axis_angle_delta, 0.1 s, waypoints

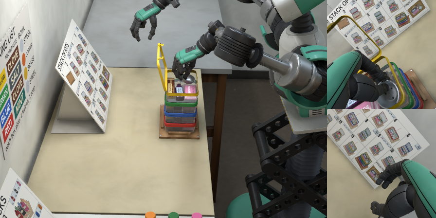R 594 -336 200, 8 3 -100, 94 34 8, 34, tips 15 22 124, 24 71 125, 7 71 125, -10 40 66, -21 39 60. L 442 -76 167, 7 -2 -100, -100 4 -7, 0, tips 14 -41 124, 24 -53 126, 6 -54 125, -10 -43 56, -22 -42 50. Base. Camera 525 1581 1075, -1 -84 -54, -100 0 1

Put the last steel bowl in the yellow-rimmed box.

right position: 0.1 0.0 0.1; rotation: 0.79 -0.57 -0.25 0.5; gripper: 3.5; thumb: 0.0 -0.1 0.0; index: 0.0 0.0 0.0; middle: 0.0 0.0 0.0; ring: 0.0 0.0 -0.1; little: 0.0 0.0 0.0
left position: -0.1 0.0 0.1; rotation: -0.56 -0.57 0.61 0.8; thumb: 0.0 0.1 0.0; index: 0.0 -0.3 0.0; middle: 0.0 -0.1 0.0; ring: 0.0 0.0 0.0; little: 0.1 0.1 0.0
base: 0.0 0.0 0.0
